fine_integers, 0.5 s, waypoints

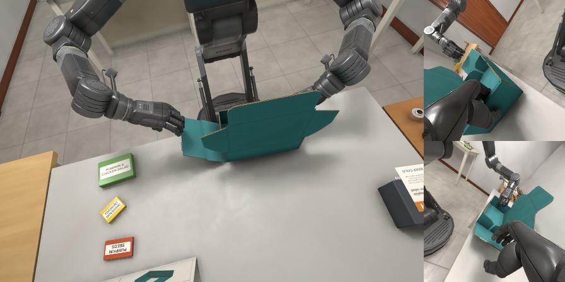R 417 -271 936, -1 9 -100, 6 99 9, 47, tips 15 17 125, 21 78 125, 4 79 125, -13 78 122, -28 80 109. L 439 118 842, 24 -10 -97, 20 98 -5, 3, tips 16 -37 124, 22 -57 125, 3 -55 125, -13 -53 122, -28 -54 109. Base. Camera 797 -138 1467, -49 -2 -87, 18 98 -12
41704,-27082,93649,-993,-31281,-1461,4659,1540,1674,12456,2075,7784,12546,419,7884,12534,-1272,7810,12151,-2794,8037,10940,43920,11786,84233,2810,28776,-1161,344,1581,-3722,12361,2162,-5674,12520,330,-5459,12510,-1255,-5272,12189,-2752,-5351,10917,0,0,0

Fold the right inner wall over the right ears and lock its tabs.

41584,-30562,88407,-922,-31270,-1434,4456,1543,1688,12430,2076,7674,12547,419,7684,12434,-1276,7803,12141,-2784,7905,10933,43924,11755,84247,2793,28784,-1173,0,1937,-6670,11003,2014,-4056,11832,439,-4439,12018,-1181,-4711,11923,-2752,-5236,10918,-2,1,-1
